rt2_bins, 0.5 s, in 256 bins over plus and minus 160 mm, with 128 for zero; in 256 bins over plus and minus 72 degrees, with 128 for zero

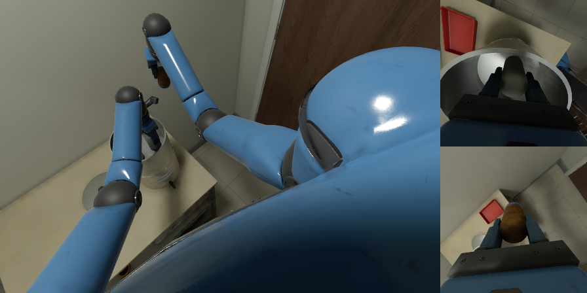R 726 -248 412, 35 -1 -94, -36 -93 -12, 48. L 603 -82 260, -1 0 -100, -96 -28 1, 48. Base. Head -37 60. Camera 84 -41 948, 40 -30 -87, -61 -80 0

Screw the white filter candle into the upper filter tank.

0 128 128 128 128 128 128 153 128 128 128 128 128 22 152 128 128 128 128 128
